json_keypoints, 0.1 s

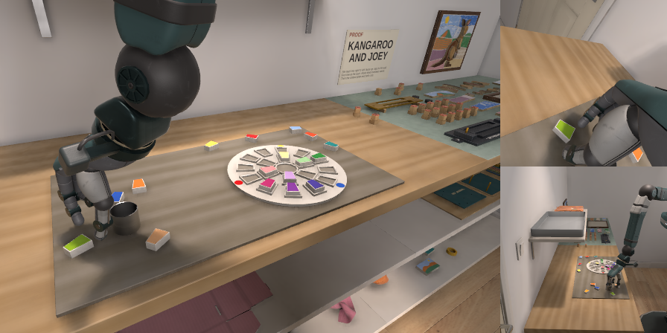R 511 365 51, -4 12 -99, 88 47 2, 18, tips 16 24 125, 16 70 126, 6 43 73. Base. Camera 134 352 318, 74 -46 -48, -51 -86 4
{"arm": {"points": [515.9, 351.1, 170.4, 494.5, 356.5, 51.0, 527.9, 374.1, 51.7], "thumb": [15.6, 23.7, 124.6], "index": [15.6, 69.8, 125.6], "middle": [5.8, 43.1, 73.4]}, "base": [0.0, 0.0, 0.000]}

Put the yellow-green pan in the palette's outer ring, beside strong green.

{"arm": {"points": [515.1, 362.1, 160.3, 492.9, 370.0, 41.1, 526.5, 387.3, 42.0], "thumb": [15.9, 23.6, 124.6], "index": [15.5, 69.5, 125.5], "middle": [5.7, 43.2, 73.7]}, "base": [-0.2, 0.0, 0.000]}
